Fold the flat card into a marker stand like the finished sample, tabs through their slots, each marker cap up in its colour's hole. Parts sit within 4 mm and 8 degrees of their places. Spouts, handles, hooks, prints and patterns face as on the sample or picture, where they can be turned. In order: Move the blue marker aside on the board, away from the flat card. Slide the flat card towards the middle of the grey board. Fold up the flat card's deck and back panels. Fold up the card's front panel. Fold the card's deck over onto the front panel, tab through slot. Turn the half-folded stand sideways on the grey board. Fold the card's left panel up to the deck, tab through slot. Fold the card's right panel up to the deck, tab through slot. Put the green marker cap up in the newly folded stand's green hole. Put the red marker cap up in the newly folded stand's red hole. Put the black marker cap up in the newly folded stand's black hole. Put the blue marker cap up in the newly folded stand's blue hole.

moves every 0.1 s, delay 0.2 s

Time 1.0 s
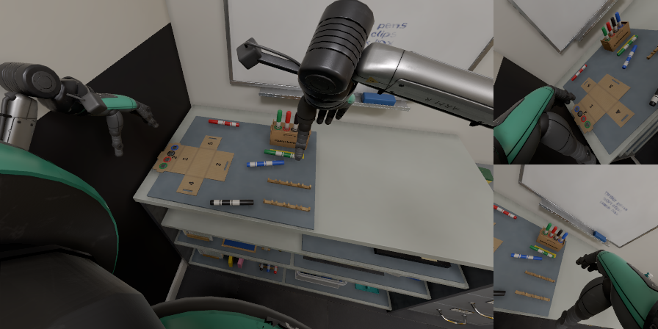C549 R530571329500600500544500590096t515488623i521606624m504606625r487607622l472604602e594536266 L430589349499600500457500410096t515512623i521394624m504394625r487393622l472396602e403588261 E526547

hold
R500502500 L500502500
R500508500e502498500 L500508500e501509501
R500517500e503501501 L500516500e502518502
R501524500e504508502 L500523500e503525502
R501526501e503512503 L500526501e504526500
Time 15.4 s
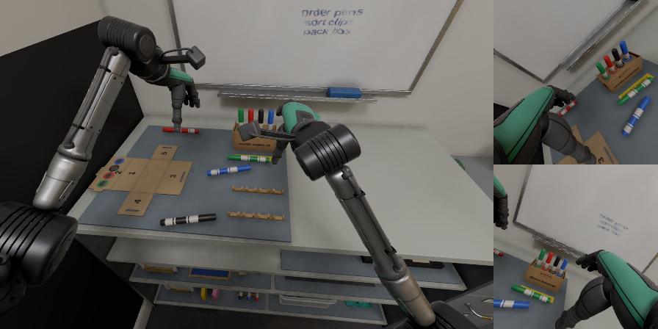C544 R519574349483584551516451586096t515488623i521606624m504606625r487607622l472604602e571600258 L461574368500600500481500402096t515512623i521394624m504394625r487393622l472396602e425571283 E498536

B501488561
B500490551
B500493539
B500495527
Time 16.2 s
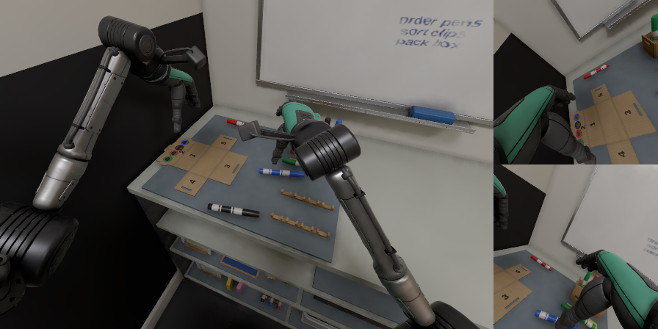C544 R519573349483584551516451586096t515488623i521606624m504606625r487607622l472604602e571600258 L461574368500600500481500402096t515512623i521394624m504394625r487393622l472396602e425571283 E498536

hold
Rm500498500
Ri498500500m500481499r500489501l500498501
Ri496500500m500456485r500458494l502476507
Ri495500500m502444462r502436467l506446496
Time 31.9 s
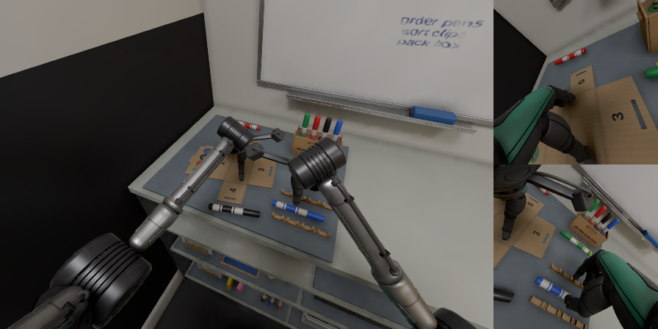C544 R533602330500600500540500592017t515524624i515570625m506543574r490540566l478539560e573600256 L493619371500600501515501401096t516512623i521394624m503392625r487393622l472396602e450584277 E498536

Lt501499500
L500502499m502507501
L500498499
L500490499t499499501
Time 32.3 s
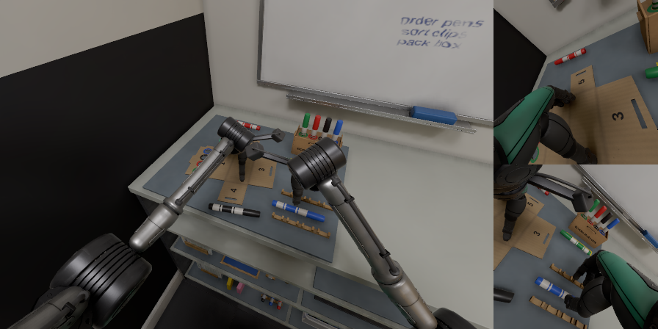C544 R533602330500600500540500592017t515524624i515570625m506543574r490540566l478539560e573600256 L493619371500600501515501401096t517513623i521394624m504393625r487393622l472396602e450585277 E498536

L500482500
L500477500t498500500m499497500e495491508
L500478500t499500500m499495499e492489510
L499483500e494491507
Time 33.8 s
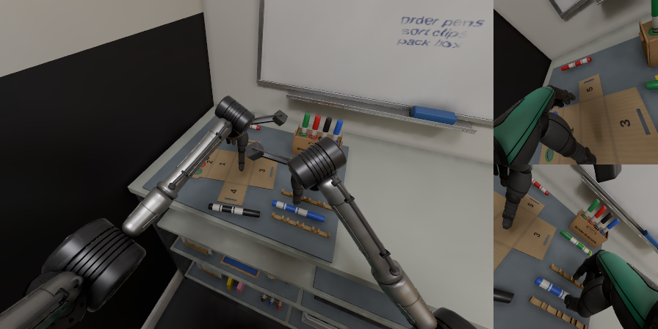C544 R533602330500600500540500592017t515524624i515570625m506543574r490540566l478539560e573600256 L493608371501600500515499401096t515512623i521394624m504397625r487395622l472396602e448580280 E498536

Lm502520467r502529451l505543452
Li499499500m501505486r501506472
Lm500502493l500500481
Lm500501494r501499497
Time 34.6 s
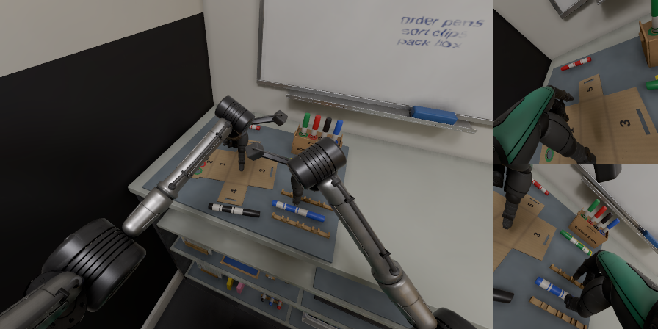C544 R533602330500600500540500592017t515524624i515570625m506543574r490540566l478539560e573600256 L493608371501600500515499401072t515512623i515394624m506457575r490460567l479461561e448580280 E498536

Rt547553468i510563476m496582544r494551554l492522540
Rt521561456i508547477m499602516r493594533l481562538
Rt494551462i508524483m501579487r494595498l480581509
Rt485531475i505507493r497559477l485560489
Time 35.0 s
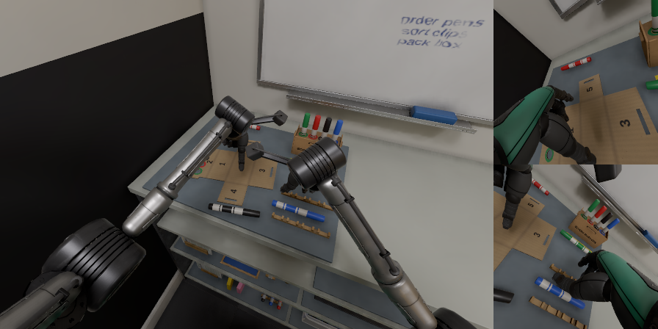C544 R533602330500600500540500592024t562554613i517615619m504569620r489548601l479540578e573600256 L493608371501600500515499401072t515512623i515394624m506456574r490460566l479461560e448580280 E498536

Rt493510492i502499501m501508494r500519486l496521489
Rt497494505i496481516m499479513r500497503l499503497
Rt495479513i491448527m499431515r502457521l502484510
Rt484465513i492421521m501403482r505412504l512443508
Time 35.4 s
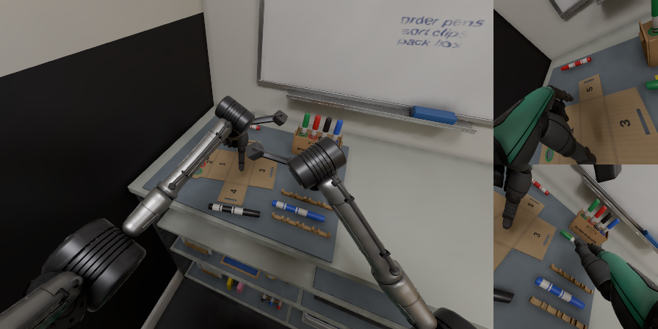C544 R533602330500600500540500592025t559603574i525638603m505647608r483642600l458616591e573600256 L493608371501600500515499401072t515512623i515394624m506456574r490460566l479461560e448580280 E498536

Rt472456504i496433509m502421455r507410467l518427483
Rt470460495m503463454r506441450l515441459
Rt480474495l511477461
Rt491489496m500499492
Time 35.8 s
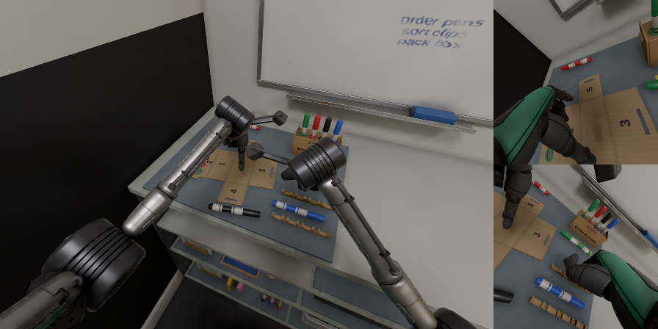C544 R533602330500600500540500592000t543572587i516566629m505551599r487558607l467562600e573600256 L493608371501600500515499401072t515512623i515394624m506456574r490460566l479461560e448580280 E498536

Rt498497498i500497499r500500494l501500495
Rt497498498i501494498m500500498r500501495l500500498 L498500501500501500500t500490502i500505502
L494500501500502500500t500485501i500511502
L487501503500504500500t500485499i500511502
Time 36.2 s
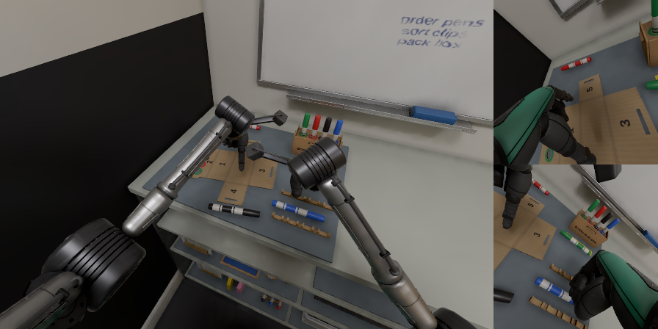C544 R533602330500600500540500592000t524546582i516552626m506544575r490540568l478539561e572600256 L493608371501600500514499401071t515512623i515394624m506456574r490460566l479461560e448580280 E498536

L480503504500506500500t500489495i500512499
L473505506500509500500t500490488i500510492e472498500
L466506507500511500500t501489484i500511488e466496500
L462506509500512500500t501490487i501511484e469497498
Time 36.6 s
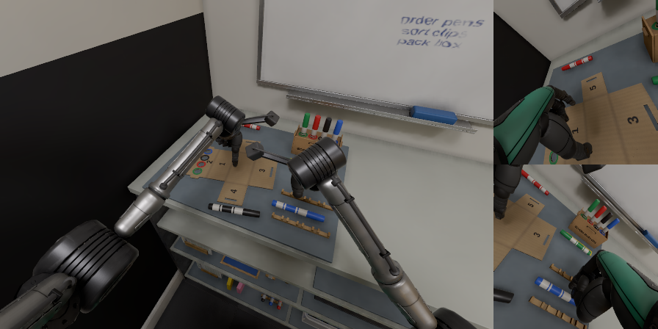C544 R533602330499600500540500592000t521545580i517548624m506544574r490540566l478539560e572600256 L487609372501600500507500400046t515494622i515409625m506456574r490460566l479461560e441581280 E498536

L462506509500512500500t501489493i501510489e474498496
L465506508500511500500t500490497i501510494
L469505507499509500500t500494499i501509498
L476504505499507500500t500499499i500506499
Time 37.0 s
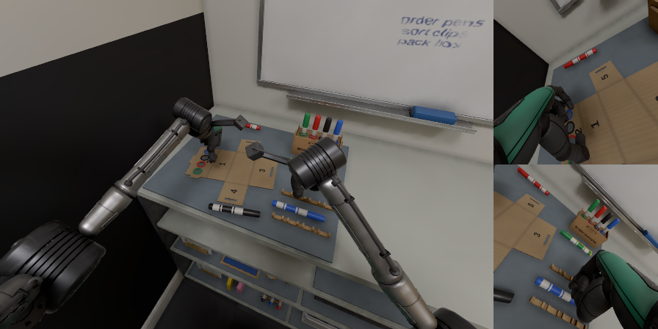C544 R533602330500600500540500592000t521545580i517548624m506544574r490540566l478539560e573600256 L474611375500600500492500400028t517482607i516423609m506456574r490460566l479461560e431580279 E498536

L484502504500505500500t500501500i500503500
L491501502500503500500
L496500501t500498500
Lt500499499i500503499l500500499
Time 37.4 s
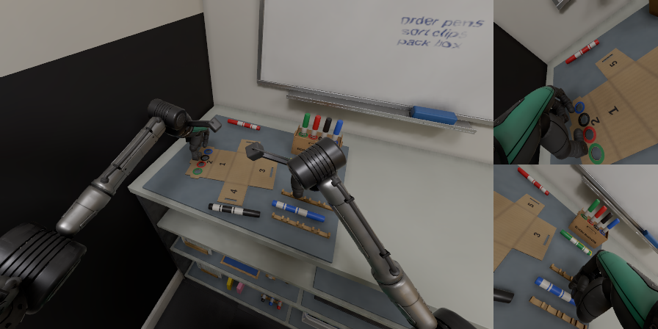C544 R533602330500600500540500592000t521545580i517548624m506544574r490540566l478539560e573600256 L463613378500600499481499402018t517477606i517431608m506456574r490460566l479461560e426578278 E498536

Lt500495499i501506498m500500497r500499498l500500498
Lt500499500i500500499m500501500r500499500l500500499
L500501499i500498501m500500501
L501505499501501500500r500500501l500500501
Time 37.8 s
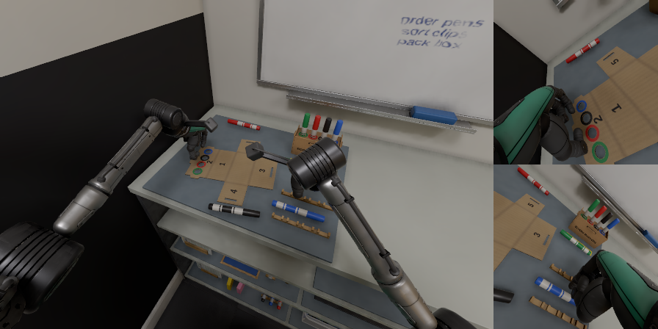C544 R533602330500600500540500592000t521545580i517548624m506544574r490540566l478539560e573600256 L462613378500600499480499402015t517475606i517433607m506456574r490460566l479461559e425578278 E498536

L501510498
L501516497
L501519498
L501517499
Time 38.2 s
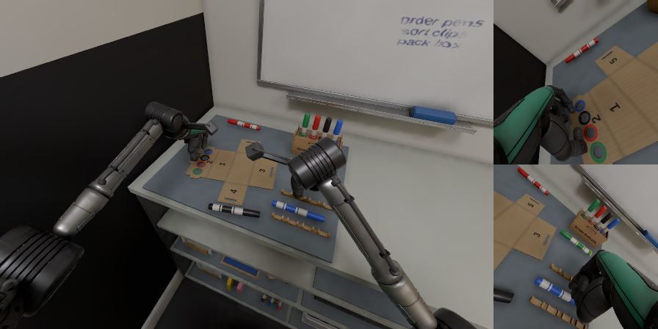C544 R533602330500600500540500592000t521545580i517548624m506544574r490540566l478539560e573600256 L463615378500600500479500402016t517475606i517432608m506456575r490459566l479461559e425579277 E498536

L501512499
L500508499
L500505500
hold
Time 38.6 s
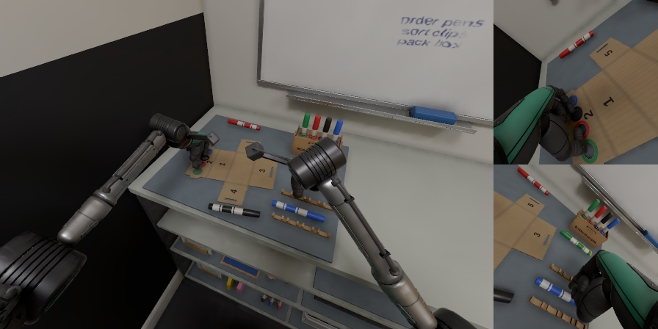C544 R533602330500600500540500592000t521545580i517548624m506544574r490540566l478539560e573600256 L463622377500600500479500402016t517475606i517432608m506456575r490459566l479461560e426581276 E498536

hold
Lt501500500
Li499499500
hold
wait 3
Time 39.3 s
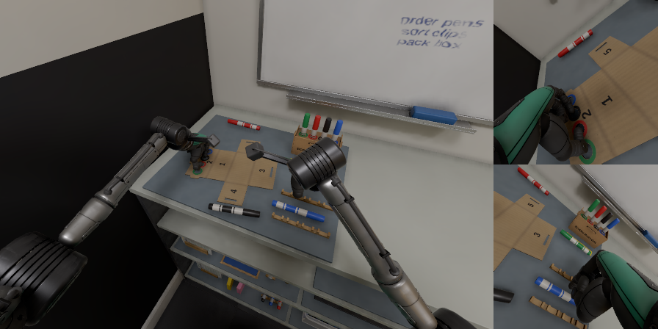C544 R533602330500600500540500592000t521545580i517548624m506544574r490540566l478539560e573600256 L463623377500600500479500402016t517475606i517432607m506456575r490459566l479461560e426582276 E498536

L499502500
hold
hold
Lt500495500i500504501
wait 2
Li501505500
Li501505500
L500501500t500498501i501505500
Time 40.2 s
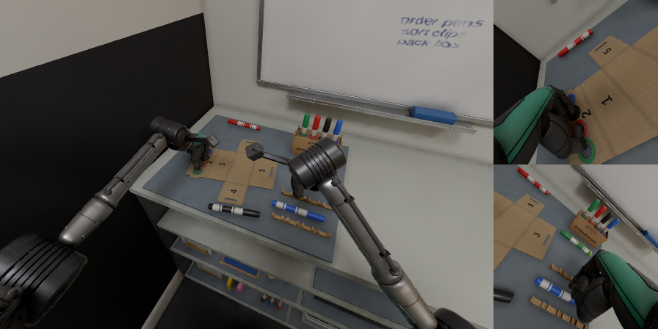C544 R533602330500600500540500592000t521545580i517548624m506544574r490540566l478539560e573600256 L463623377500600500480500402010t517471606i517435608m506456575r490459566l479461560e426582276 E498536

Lt500497501i500505500
L500501500t500497501i500505500
Lt500496500i500501500
Lt500496500
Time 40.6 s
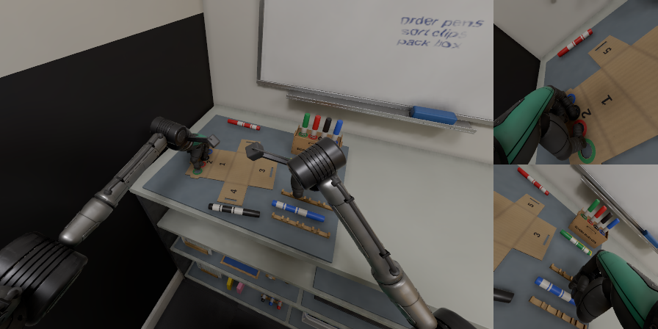C544 R533602330500600500540500592000t521545580i517548624m506544574r490540566l478539560e573600256 L463623377500600500480500402004t517468607i518441608m506456575r490459566l479461560e426582276 E498536

L500502499t500499498i500503498m500500499
Lt501495496i502508496m500500497r500500498l500499498
Lt501491494i502512493r500500497l501500497
Lt501489494i502512494m500500497l501499497
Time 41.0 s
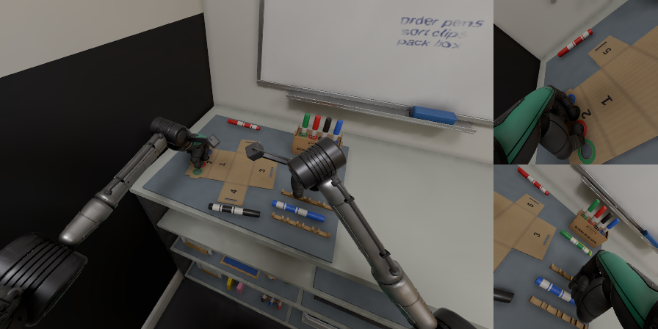C544 R533602330500600500540500592000t521545580i517548624m506544574r490540566l478539560e573600256 L463624377500600500480500402003t517467607i518442608m506456574r490459566l479461560e426582276 E498536

Lt501488494m500500497r500500497l501499497
Lm500500497r500500497
Lm500500497l500500498
Lm500500497r500500497l500500498
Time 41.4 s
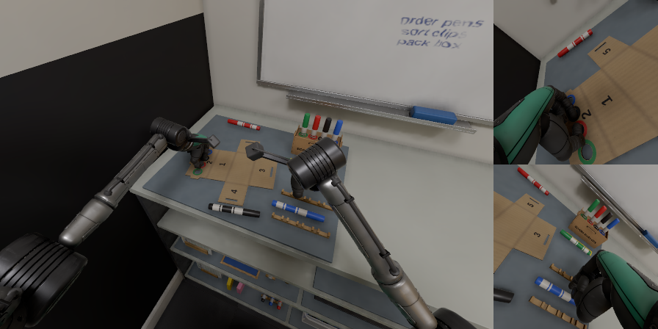C544 R533602330500600500540500592000t521545580i517548624m506544574r490540566l478539560e572600256 L463624377500600500480500402003t518467607i518442608m506456570r490459562l479460556e426582276 E498536

hold
Lm500500497r500500497l500499498
hold
Lm500500497r499499498l500499498
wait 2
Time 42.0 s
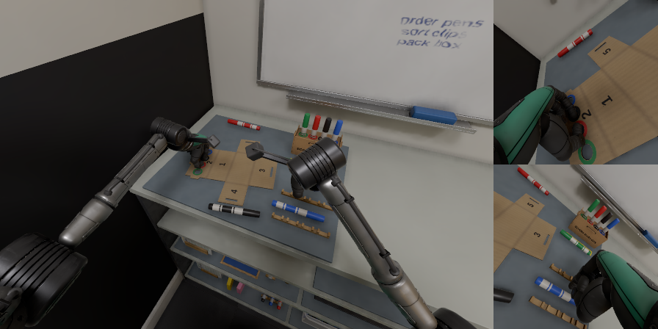C544 R533602330500600500540500592000t521545580i517548624m506544574r490540566l478539560e573600256 L463623377500600500480500402003t518467607i518442608m506456564r490459557l478459552e426582276 E498536

R497501503502499500500 L499500500500500501500m500499499r500499499
R493502508505498501500 L500496500500500502500
R489504514509496501500 L500491500500500505500
R485506519512494502500e506500496 L500486500501500507500
R481509524516493502500e507500495 L501487500501500506500t501490494i502510494r500499499
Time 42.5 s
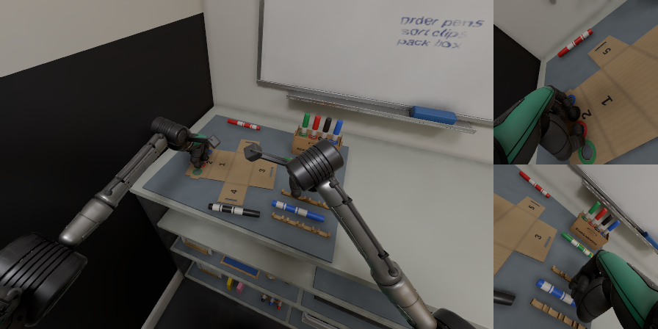C544 R531602332499600503538498592000t521545580i517548624m506544574r490540566l478539560e573600256 L463623377499600500480500402003t518467607i518443608m506455563r490458557l478459551e426582276 E498536

R477510529519492503500 L500491500500500504500t501492495i502509495
R475511531520491503500 Lt500495497i501506497m500500499
R475511531520491503500 L500498500
R478510527518492503500
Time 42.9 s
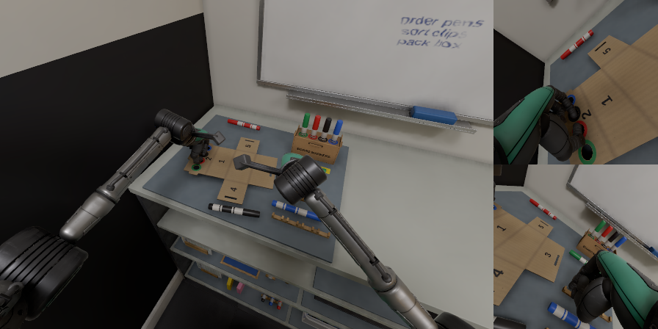C544 R522606344494596527529476593000t521545580i517548624m506544574r490540566l478539560e574601254 L463618377491600501480499402003t518467607i519443608m506455563r490457556l478459551e426580277 E498536

R482508522516493503500
R487505516512494503500
R491504510508496502500
R496502505
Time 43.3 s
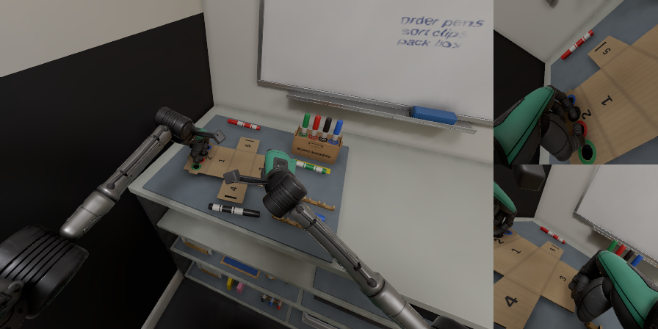C544 R513610355487587547520455587000t521545580i517548624m506544574r490540566l478539560e574601253 L463618377491600500479498402003t518467607i518443608m506455562r490457556l478459551e427580277 E498536

hold
hold
hold
R500503500
R500507501
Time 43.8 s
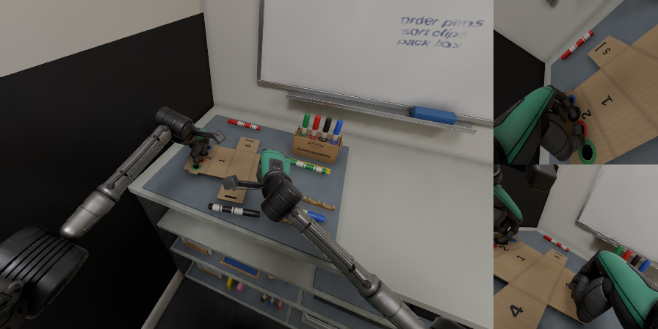C544 R512610358485584551518452586000t521545580i517548624m506544574r490540566l478539560e574601253 L463618377491600500479499402003t518467607i518443608m506455562r490457556l478459551e427580277 E498536

R500512501
R500514501500499500500 L500500500
R500513501
R501509501
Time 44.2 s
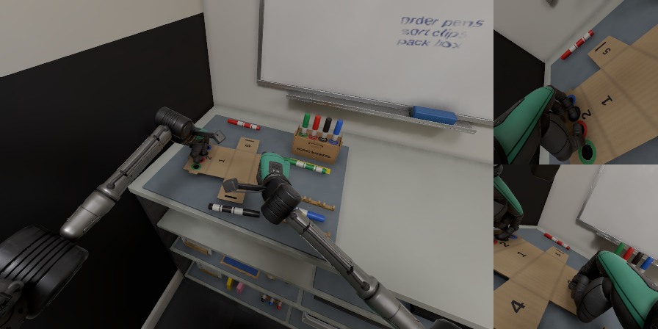C544 R512614358485585551518452586000t521545580i517548624m506544574r490540566l478539560e574602252 L463618377491600500480498402003t518467607i518443608m506455562r490457556l478459551e427580277 E498536

R500504500
Ri499502501
hold
Ri500501500
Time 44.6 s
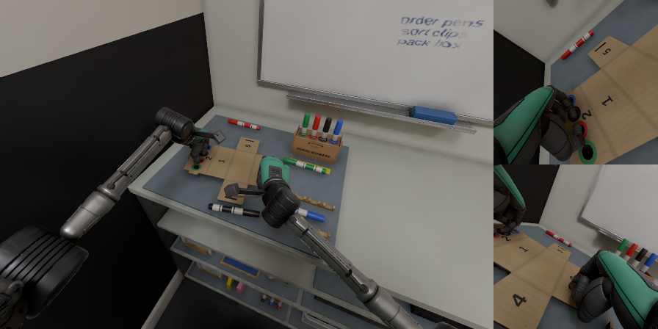C544 R512617358484584551518451586000t521545580i517548624m506544574r490540566l478539560e574602251 L463618377491600501479499402003t518467607i518443608m506455562r490457556l478459551e427580278 E498536

R500501500i500498499
R500503500
R500504500i500497499
R500505500
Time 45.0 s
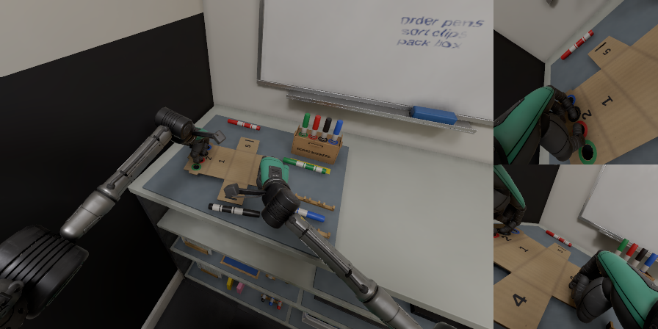C544 R512618358484584551518451586000t521545580i517549625m506544574r490540566l478539560e574602251 L463618377491600501479499402003t518467607i518443608m506455562r490457556l478459551e427580277 E498536

R500505500i500496499
Ri501496499
R501505500i500497499
R501505500
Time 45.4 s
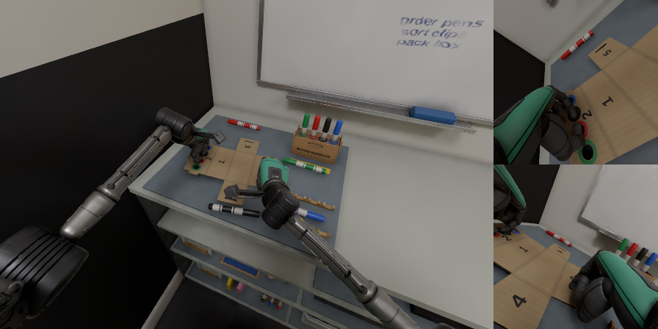C544 R512618359484584552518451585000t521545580i517548625m506544574r490540566l478539560e573602251 L463618377491600501479499402003t518467607i518443608m506455562r490457556l478459551e427580278 E498536

Ri500498499
hold
R500506500i500499499
R500507500
R500507499499500500500i500499500
hold
R501508500
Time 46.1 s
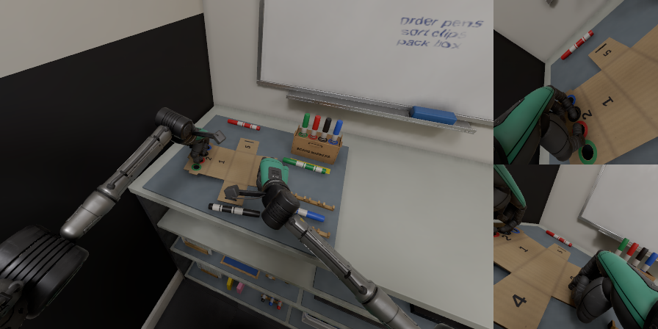C544 R512618359484584552518451585000t521544580i517547624m506544574r490540566l478539560e573602251 L463618377491600501479499402003t518467607i518443608m506455562r490457556l478459551e427580278 E498536

R501508500499500500500
hold
hold
L501497500501499503500
L502493499502499507500
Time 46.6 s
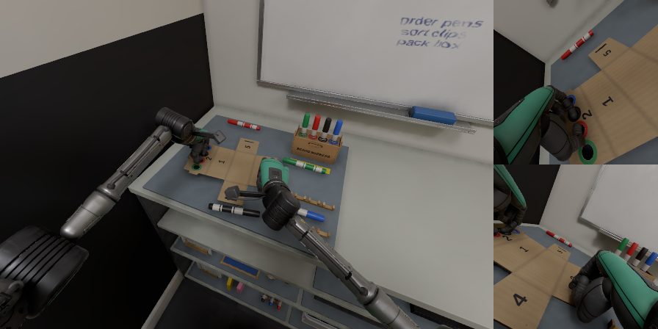C544 R512618359483584552518450585000t521544580i517549625m506544574r490540566l478539560e574602251 L463618377491600501480499402003t518467607i518443608m506455562r490457556l478459551e427580278 E498536

R501509501 L505487499504499512500
Ri500497499 L508481498504499517500
L511475498504499520500t500494496i501507496
L513474498504499521500t501493496i502508496
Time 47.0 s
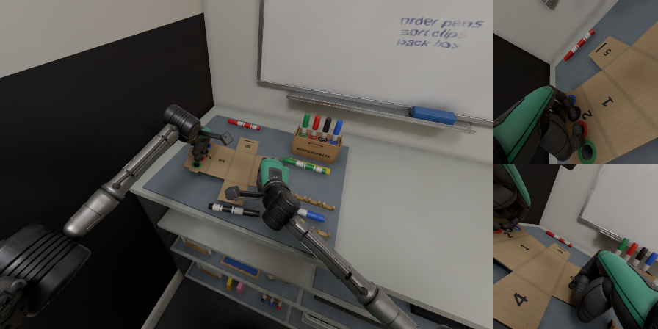C544 R512618359483584552518450585000t521544580i517549625m506544574r490540566l478539560e574602251 L463614377478598504481500402003t517467607i518443609m506455562r490457556l478459551e427579279 E498536

Ri501497499 L516474498504500521500t501492495i502509495
L518474497504500521500t501491495i502510494
Ri501496499 L520476497504500521500t501490494i502511493
L521478496504500521500t501488493i502512492
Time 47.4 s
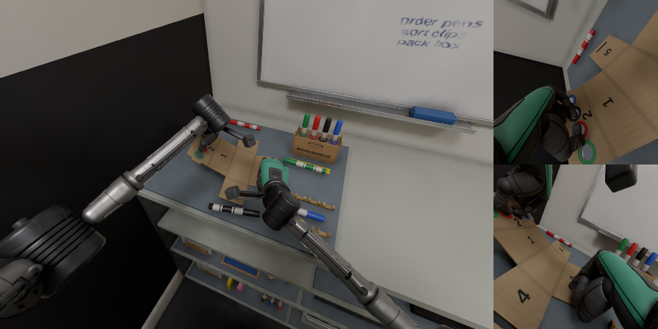C544 R512618359484584553518450585000t521544580i517548625m506544574r490540566l478539560e574602251 L468602376447584510482500402003t517467607i519443609m506455562r490457556l478459551e435574285 E498536

Ri500496499 L521481496504500520500
Ri500497499 L521484496503500518500
L515489498502500512500
hold
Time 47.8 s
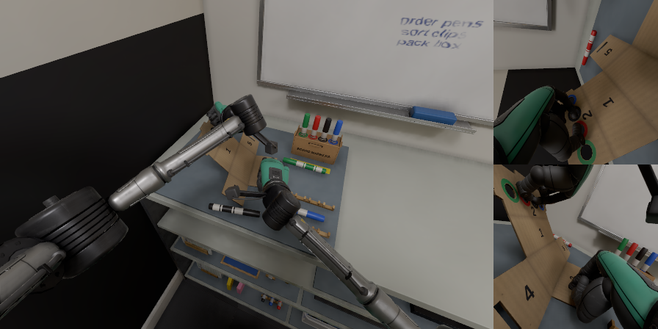C544 R512618359483583553518450585000t521544580i517548625m506544574r490540566l478539560e574602251 L475593374426565514482501402003t517467607i519443609m506455562r490457556l478459551e445569288 E498536

L496505502498500496500
L488512503497501488500t501492496i501509495
Ri500496499 L483518504496501483500t501495497i501506496
L481522505495500480500t501494497i501508496
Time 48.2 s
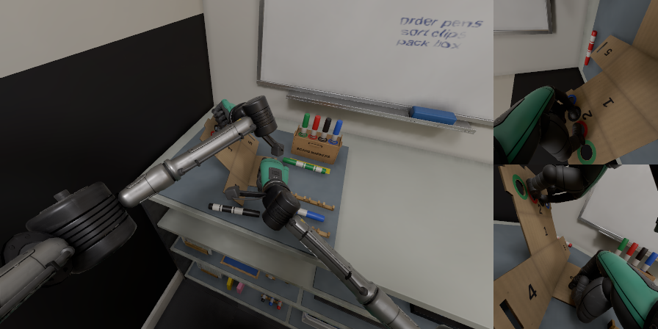C544 R512618359483583552518450585000t521544580i517548625m506544574r490540566l478539560e574602251 L474593375428568513482500402003t517467607i519443609m506455562r490457556l478459551e443569288 E498536

L482524505495500479500t502493496i502509495e475511491
L483526505496501479500t501492495i502510494
L485526505496501479500t501490494i502511493
R500509501 L487525504496500481500i502512493
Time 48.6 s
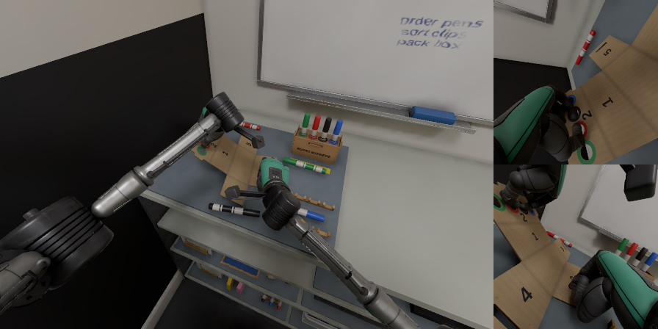C544 R512618359483583553518450585000t521544580i517549625m506544574r490540566l478539560e574602251 L468601376447585510482500402003t517467607i518443609m506455562r490457556l478459551e436573285 E498536

Ri501495498 L491520503497500485500t502489493i503512492
L495514503498500490500
L498507502
L501503501
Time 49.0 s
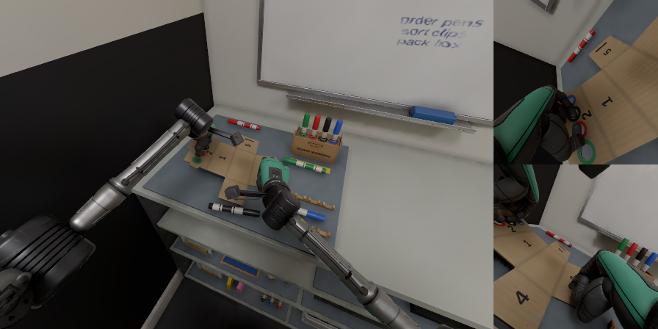C544 R512618359483583553518450585000t521544580i517549625m506544574r490540566l478539560e574602251 L464611376470595506482500402003t518467607i519442609m506455562r490457556l478459551e429577281 E498536

Ri500496499
hold
Ri500495498 L500501501500500500500
Ri501494498
hold
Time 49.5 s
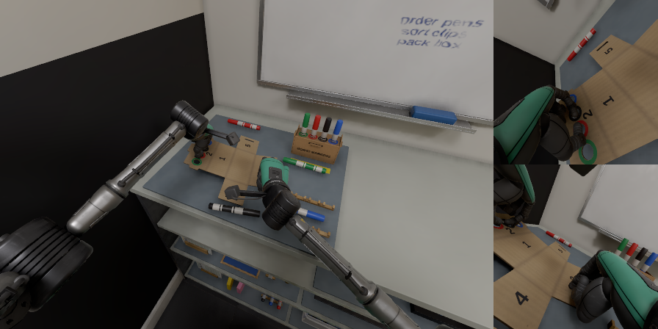C544 R512618359484583553518450585000t521544580i517549625m506544574r490540566l478539560e574602251 L463612377473596505482501402003t519467607i521442609m506455562r490457556l478459551e428578280 E498536

hold
L501500501t500490495i500512493
L502500501t500496498i500505497
L503501501499501500500t499500500i499500500
Lt499501500i499499500
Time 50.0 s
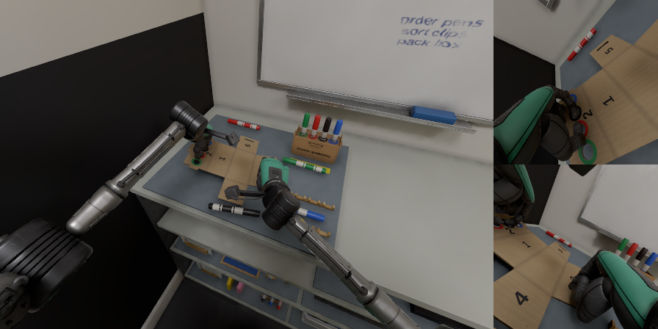C544 R512618359484584553518450585000t521544580i517548624m506544574r490540566l478539560e574602251 L463612377472596506483501402003t520467607i522443609m506455562r490457556l478459551e428578280 E498536

Lt500502500i500498500
Lt500503500i500496500
Lt500505500i500493500m500500501r500500501
Lt499509501i499487499m500501505r500501502l501502503
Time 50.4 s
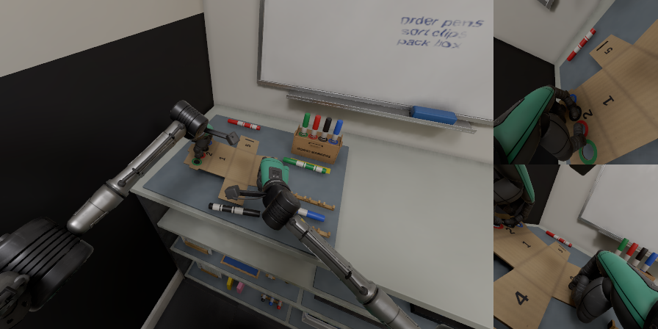C544 R512618359484584553518450585000t521544580i517548625m506544574r490540566l478539560e574602251 L463612377473596505482500402005t519468607i521442609m506455562r490457556l478459551e428578280 E498536

Lt498509501i497489499m500501508r500502506l500502505
Lt498504500m500501509r500501504l500501504
Lt499502499i497497500l500500502
Li498501500m500500504r500502503l500500502
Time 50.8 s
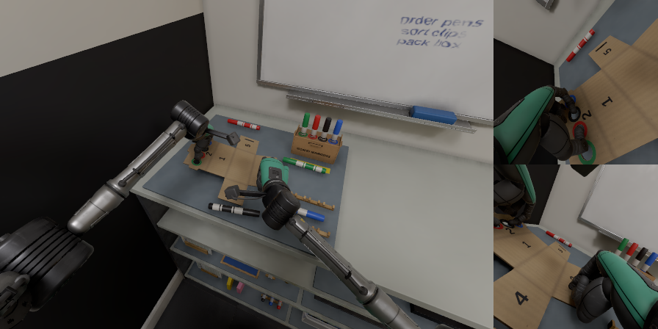C544 R512618359483583552518450585000t521544580i517548624m506544574r490540566l478539560e574602251 L464612377473596505482500402017t518475607i520431608m506456567r490458558l479460554e428578280 E498536

Lt500499499r500502504
Lm500500502
Ll501500502
L500499500r500499501
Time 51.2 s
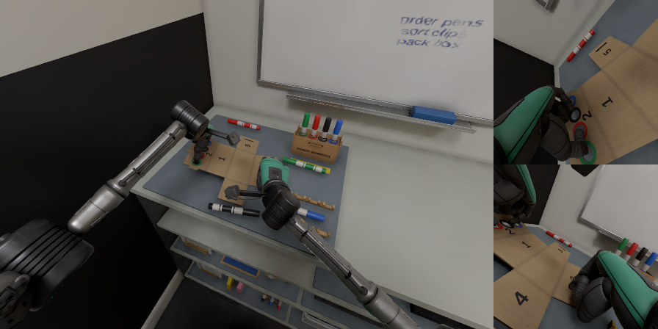C544 R512618359483583552518450585000t521544580i517548624m506544574r490540566l478539560e574602251 L464612377473596505482500402019t517477606i517429608m506457573r490460563l478461557e429578280 E498536

L501498500r500499501
L502494500r500499501l500500501
L502490501500500499500
L499487501502500494500
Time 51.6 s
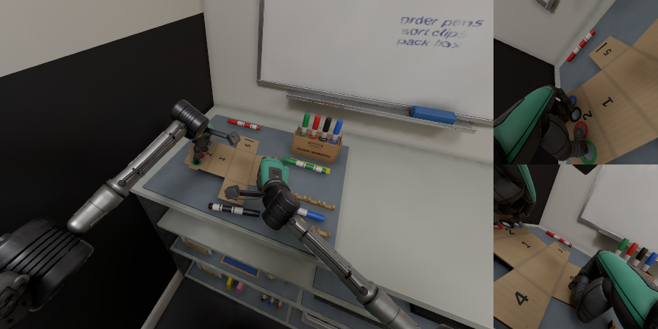C544 R512618359483583552518450585000t521544580i517548624m506544574r490540566l478539560e574602251 L464611376473596505482500402018t517476606i517430608m506457574r490460565l479461559e428578280 E498536

L493487501504500488500
L485490502507500480500
L478494503509500474500
L475497503510499471500
